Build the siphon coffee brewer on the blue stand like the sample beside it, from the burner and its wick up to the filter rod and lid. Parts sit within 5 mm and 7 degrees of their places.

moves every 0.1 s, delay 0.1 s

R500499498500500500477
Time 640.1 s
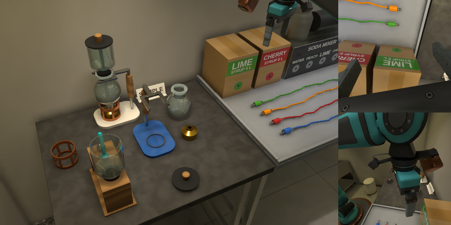C541 R597619488500600500430500428110

R497500497501497500500
R494503494502493501461
R486510489504484501500
R478517483507475502476
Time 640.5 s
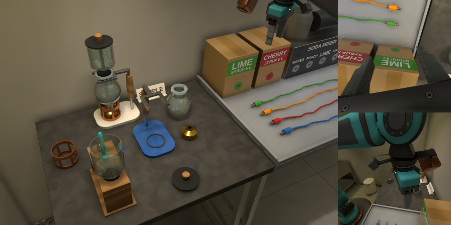C541 R596619488500600501434501425065

R469524478509467501500
R464528474511461501500
R463529473512459500500
R462530472513458499500
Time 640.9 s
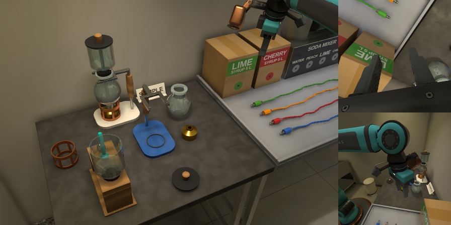C541 R586628481496599511467509406042

R462530472514458497500
R461530472514458496500
R462529473514459495500
R462529473514459494500
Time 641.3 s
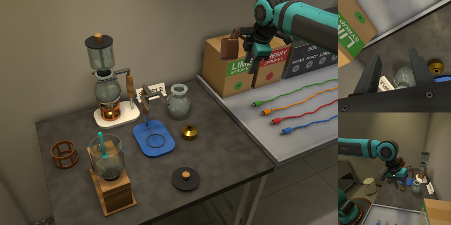C541 R573639472491597524517525405042

R462529473515460492500
R462529473516460491500
R462529473516461490500
R462529472517461489500
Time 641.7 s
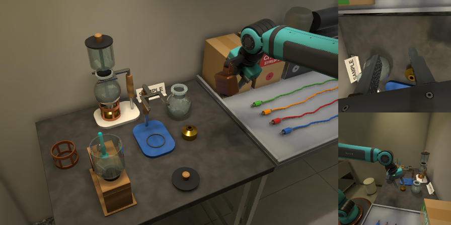C541 R559649463486592536561536429042

R462530472517462487500
R462529472518462486500
R462529473518463485500
R462529473518464484500
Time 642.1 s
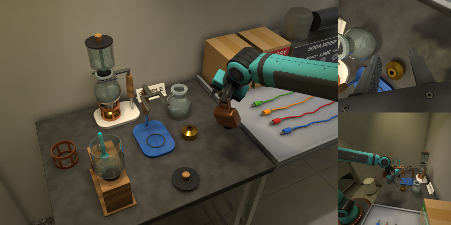C541 R546660453482586547590534472042

R462530474518465483500
R462532476518467482500
R465531481517471483500
R470530487515476486500
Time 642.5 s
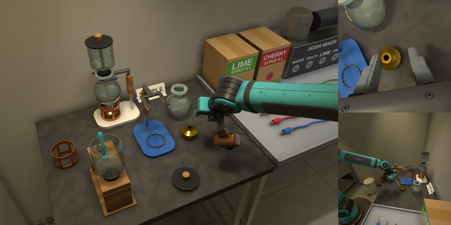C541 R533671445477579557597516517042

R478525494510483490500
R486519500506490494500
R493512503503495497500
R496507504
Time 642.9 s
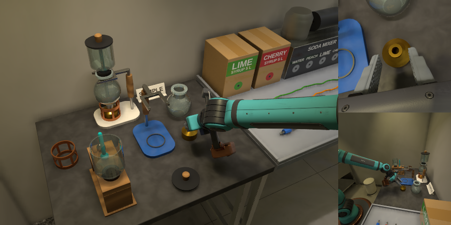C541 R526679443475574562593501537042

hold
R500501501
R501499500
hold
hold
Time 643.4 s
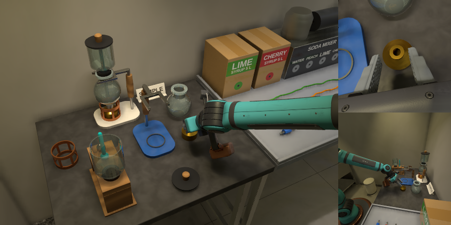C541 R525681444475574562593500538042

hold
hold
R501498499
hold
hold
R501498500
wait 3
R500502502
R499506505
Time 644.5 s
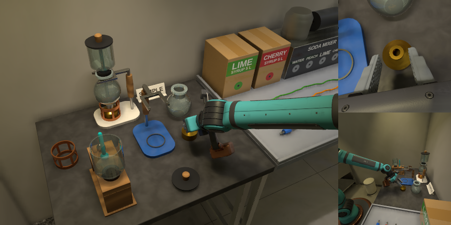C541 R525680444475574562593500538042

R498509509
R498511510
R498509509
R499507506
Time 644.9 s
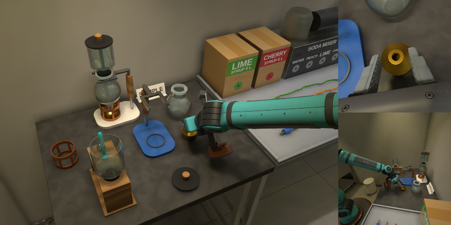C541 R524684447475574562593500538042

R499504504
R500502502
R500501501
hold
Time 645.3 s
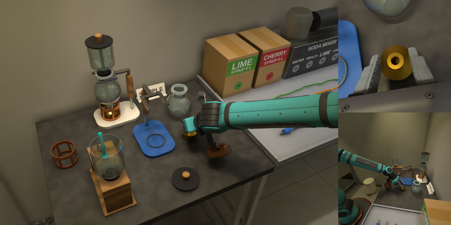C541 R524686449475574562593500538042

hold
R500499500500500500474
hold
hold
hold
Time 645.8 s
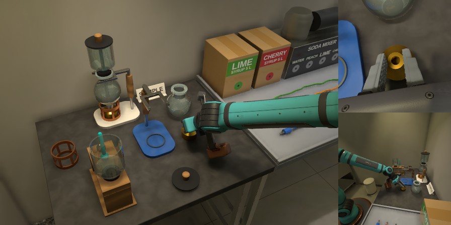C541 R524686449475574562593500538025

R500495498
R499488497500501500500
R494479491500504500500
R487470481500508500500
R477468470500513500500
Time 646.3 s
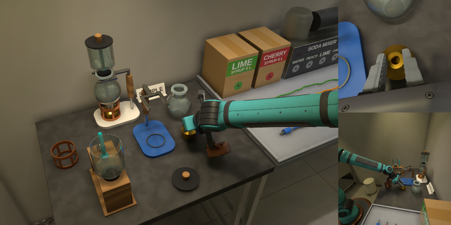C541 R523683448476574562593500536024

R469471462500518500500
R463484460500521500500
R458498464501522500500
R458509474501521500500
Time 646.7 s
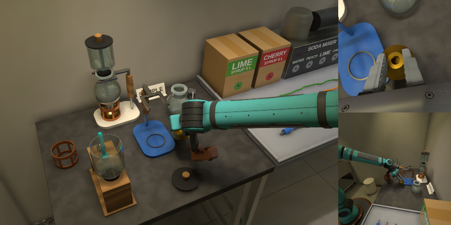C541 R514674437488575565598500518024

R459515487500518500500
R466515501500514500500
R473511515500509500500
R481506521
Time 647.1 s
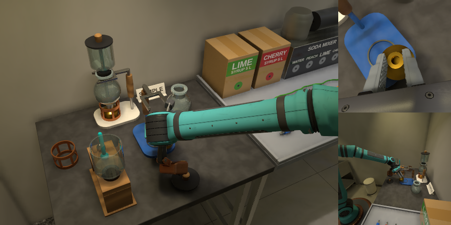C541 R500678431503574567600500496024

R488502520
R493500515
R496499510
hold
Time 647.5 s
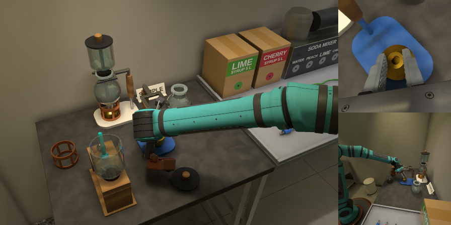C541 R494680437506574567600500492024

hold
hold
hold
R501499499501500501500
R501501499
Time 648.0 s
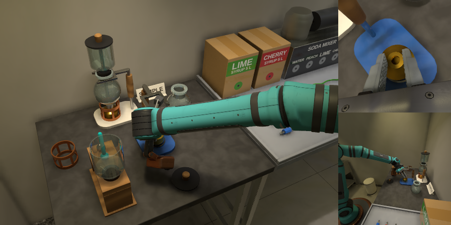C541 R493680438506574567600500492024

R501502499
R501503499501500500500
R501502499
R501501499
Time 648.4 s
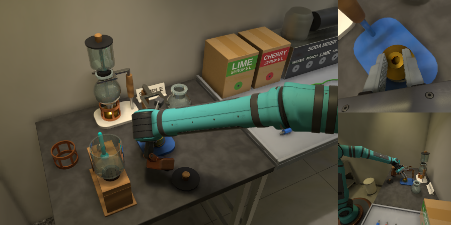C541 R493681438505574567600500492024

R501500500
hold
hold
hold
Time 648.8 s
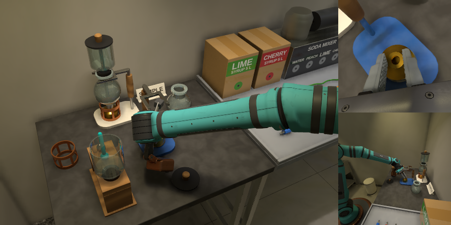C541 R493682438505573568600500492024

R502499500500500501518
hold
hold
hold
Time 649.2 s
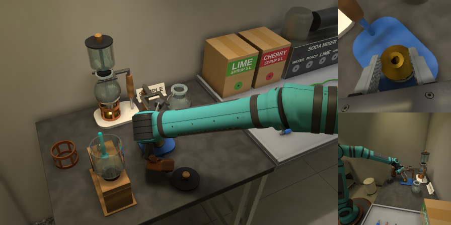C541 R493682438505573568600501492042

R501498499
R502497493
R503495485500500501500
R505492476500502506500
R506488471500504514500
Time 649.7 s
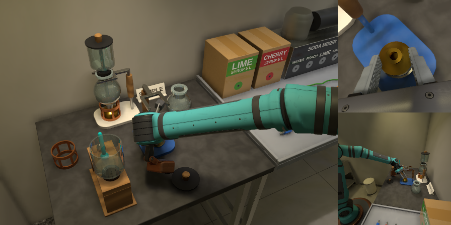C541 R493681435504573568600502492042

R504484471499507525500
R501480475497509534500
R499479480493512539500
R497480484489513541500
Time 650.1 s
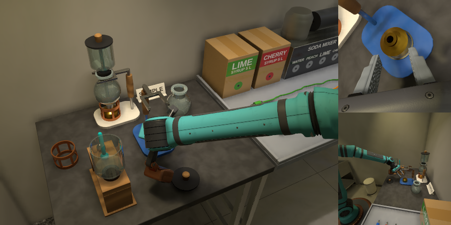C541 R494676426489573567594530483042

R496481486486514540500
R496482488482514539500
R496483489479515537500
R497484490476515535500
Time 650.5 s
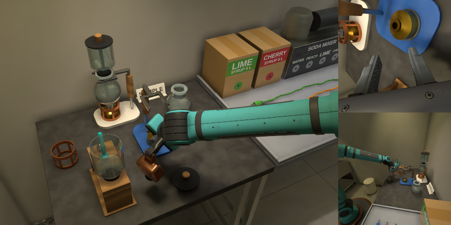C541 R493670421465573558566563460042

R497486490474517533500
R497487490472517531500
R496488491470518528500
R495489491468518525500
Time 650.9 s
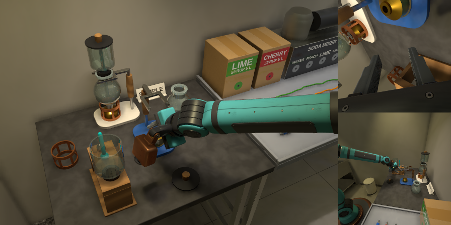C541 R491666417447572544530565430042

R493489491466519522500
R491488490464519520500
R489486490463518517500
R485484490461517514500
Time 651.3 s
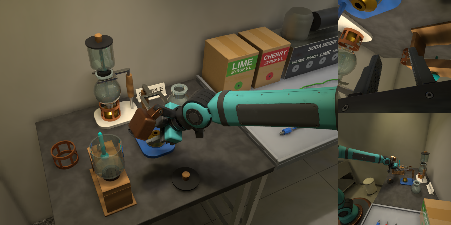C541 R489663414436572528497534406042

R481482489460517509500
R477479488458516506500
R473477488458516501500
R471476489458515498500
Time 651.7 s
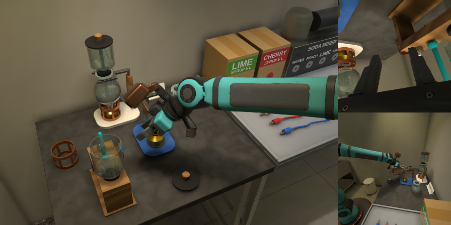C541 R482657411432573506476486404042

R470477490458515493500
R470478492459516490500
R472481494460517487500
R474484497462518486500
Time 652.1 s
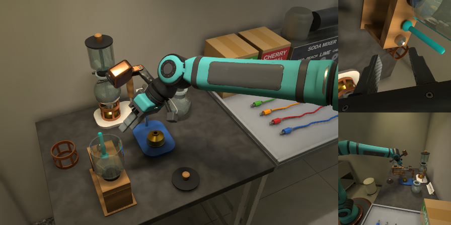C541 R472649408438576482456446428042

R477489500463519484500
R480494502464519482500
R484499505465520480500
R487502507466520479500
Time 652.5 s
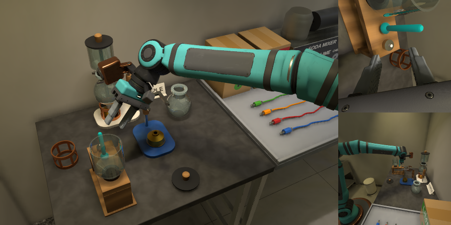C541 R464646408446575461432434468042

R490506508467521478500
R491509508468520476500
R493512508469520474500
R494514508470519473500
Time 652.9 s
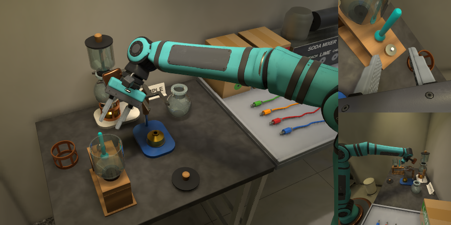C541 R460649410455570445413452511042

R495516506473517474500
R496517503477514477500
R496515500483510482500
R496513497488507487500
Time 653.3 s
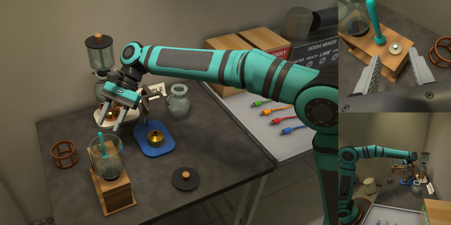C541 R457655412463563432409487538042

R497509495493504492500
R497508494496502495500
hold
hold
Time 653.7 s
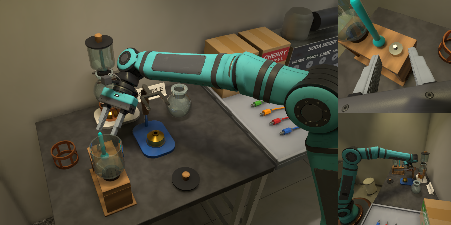C541 R456658411465561429410500544042

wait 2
R499503496
R496508492
R494514486
R492515483
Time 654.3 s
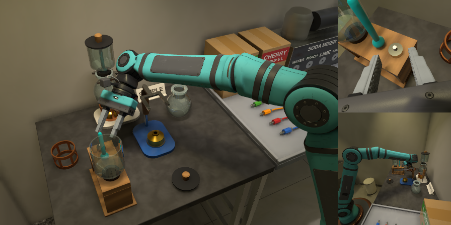C541 R455660410466561428410500544042

R494513484
R495509487
R497505492
R498502494
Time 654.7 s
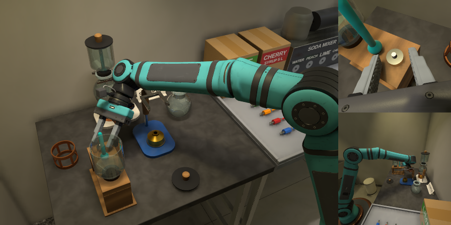C541 R453665405466561428410500543042

R500501497
hold
hold
R501498500500500500477
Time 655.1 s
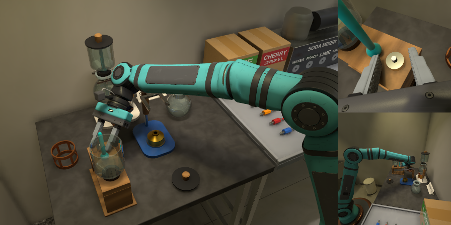C541 R452666403466561428410500543042

hold
hold
hold
R501498500
R501492500500500501492
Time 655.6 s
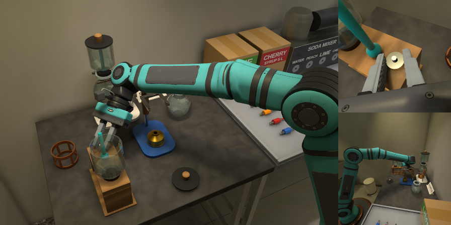C541 R452666403466561428410500543025

R501485500
R502476501
R503469502
R505460506
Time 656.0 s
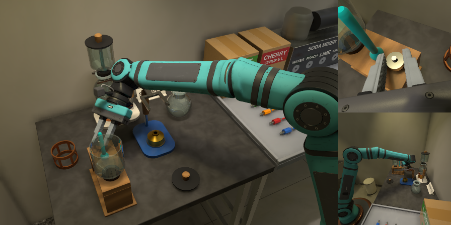C541 R452661403465561429410500543025

R507453511500501500500
R512447516500503500500
R518444519500505500500
R528444519500509500500
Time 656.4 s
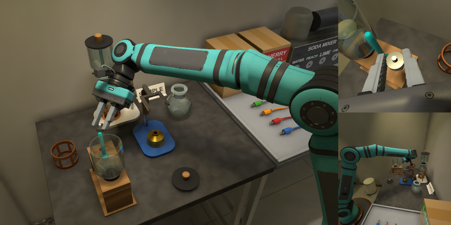C541 R454646407464561429411500545025

R535447518500512500500
R543459514500517500500
R548471510500520500500
R550487506500522500500
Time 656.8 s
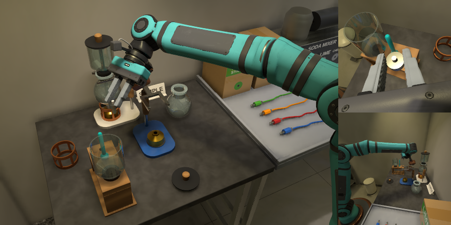C541 R466629413454561436419500558025

R550500503500522500500
R548516501501523500500
R547528501501523500500
R544539500501523499500
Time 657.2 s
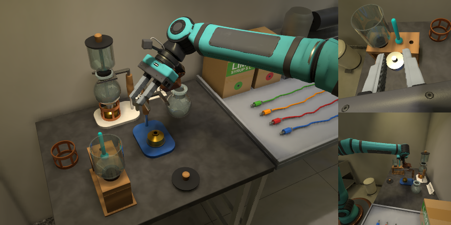C541 R483630414438561450437500578025

R541547502500522499500
R535554504500522499500
R529557508501521499500
R518559514501521499500
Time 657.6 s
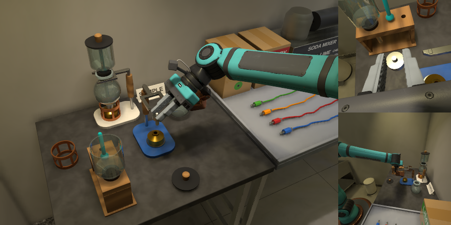C541 R496647416427560468460501592025

R508558521501520499500
R496553531500517499500
R488544537500514500500
R484529538500509500500
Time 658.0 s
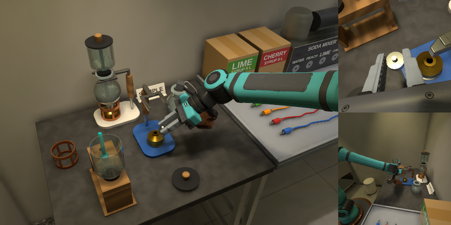C541 R498666423422561485481500598025

R485516534501506500500
R489505525
R492502517
R495499510500500500500
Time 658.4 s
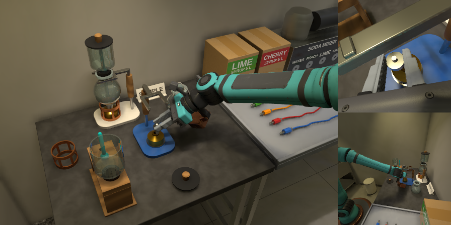C541 R493673435422561490488500599025

R497499506
R499499503
hold
hold
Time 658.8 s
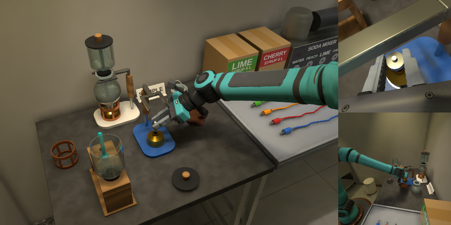C541 R492673437422561490487500599025

hold
R501500499
R501502499
R500507499500500501500
R500511499
R500514499
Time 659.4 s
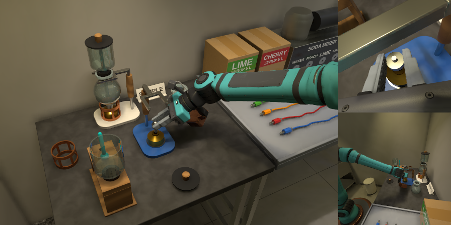C541 R492674437422561490487500599025

R501513499
R501511499
R501509500
R501506500
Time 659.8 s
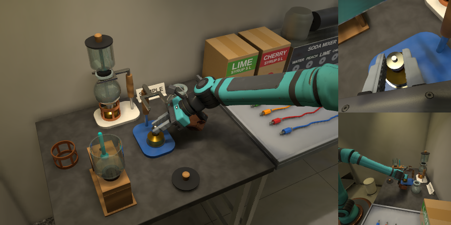C541 R492679437421561490487500599025

R501504500
hold
R500500499
hold
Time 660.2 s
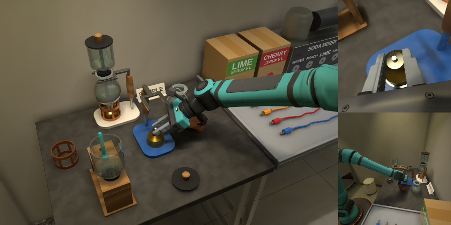C541 R492681437421561490487500599025

hold
hold
R501499499500500500516
hold
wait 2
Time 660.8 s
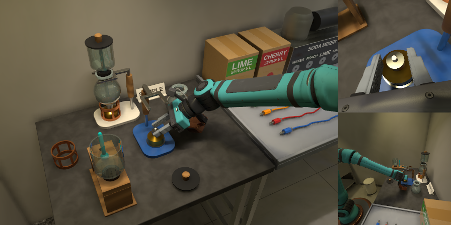C541 R492681437421561490487500599041

hold
R507497498
R514495497
R523488496500499499500
R528480496500497499500
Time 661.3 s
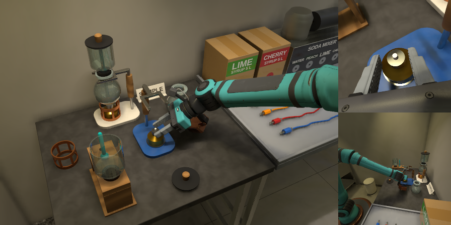C541 R493680436421561490487500599041

R531465501501495498500
R531452507501493496500
R528443514501492495500
R523439517501490494518
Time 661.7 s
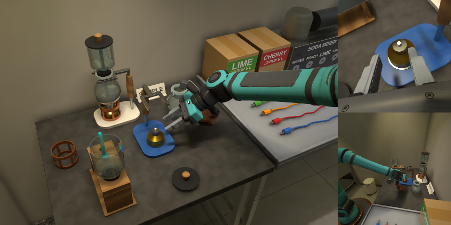C541 R503671437423562487483500599041

R513439517502490494500
R502439515502490493536
R485446509502491493500
R469455502502491493518
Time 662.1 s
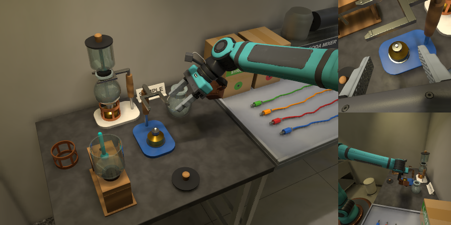C541 R509650443430568480472500596079

R453468495502493493500
R443477489502494494500
R437485486502496495500
R435491484502496495500
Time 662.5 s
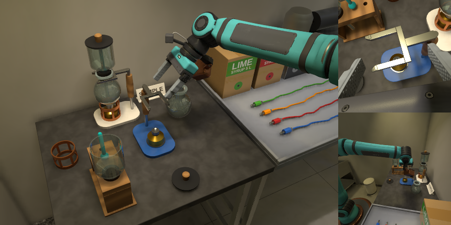C541 R495638442438575475463500593097

R434495483502497496500
R434499482502497496500
R434503483502497497500
R435507484502497497500
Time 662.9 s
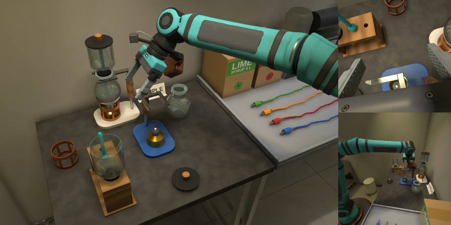C541 R473636437444579475459500591097

R436514485501497499500
R438522484500497501500
R444532484498499504500
R451541483497500507500
